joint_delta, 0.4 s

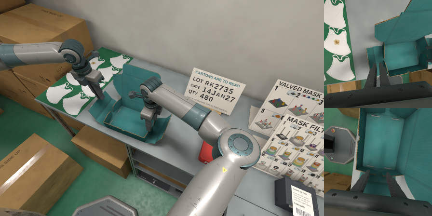R joints 97 23 -97 97 95 -85 -19, 610 -66 78, 2 -1 -100, 100 4 2, 60. L joints 100 46 -90 107 97 -86 63, 601 219 144, 9 -12 -99, 4 -99 12, 10. Torso joints 649. Base. Camera 245 -236 750, 57 19 -80, 41 -91 7

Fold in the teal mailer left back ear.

R489498497491500506490502 L447603493479517547371490 B500500500
